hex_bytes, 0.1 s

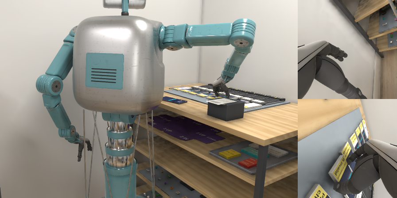R 405 325 1492, 35 91 24, -56 0 83, 33, tips 15 13 124, 15 79 125, 6 44 68. L -360 668 1489, 5 99 13, -33 14 -93, 96, tips 15 12 123, 21 -106 124, 4 -106 125. Base. Camera 1200, 0 22 97, 100 -1 0

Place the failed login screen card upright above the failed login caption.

7828BC7DB800800800CE980280D8018008008008008007F4800800800800800800000800800800800800800800800800800800800
